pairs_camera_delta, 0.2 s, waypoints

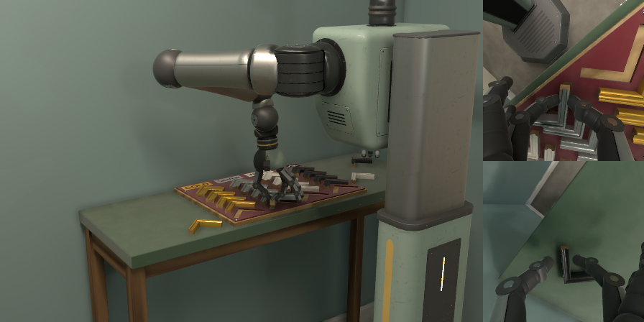R 474 -36 2242, -2 97 25, -21 24 -95, 26, tips 0 -23 145, 23 102 129, 0 21 147, -23 101 131. L 92 103 1765, 11 96 25, -97 6 22, 8, tips 0 14 144, 23 -78 145, 0 -11 146, -23 -79 145. Base. Camera 636, -1 -96 -28

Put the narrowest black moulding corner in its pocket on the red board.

R: position x=-9 y=+5 z=+1 thumb thumb_x=+0 thumb_y=+0 thumb_z=+0 index index_x=+0 index_y=+0 index_z=+0 middle middle_x=+0 middle_y=+0 middle_z=+0 ring ring_x=+0 ring_y=+3 ring_z=-3 | L: position x=-2 y=+3 z=+1 rotation rx=+0.4 ry=+0.5 rz=+0.0 grip=-8 thumb thumb_x=+0 thumb_y=-19 thumb_z=-9 index index_x=+0 index_y=+0 index_z=+0 middle middle_x=+0 middle_y=+29 middle_z=-17 ring ring_x=+0 ring_y=+0 ring_z=-1 | base forward=+0 left=+0 turn_left=+0.0
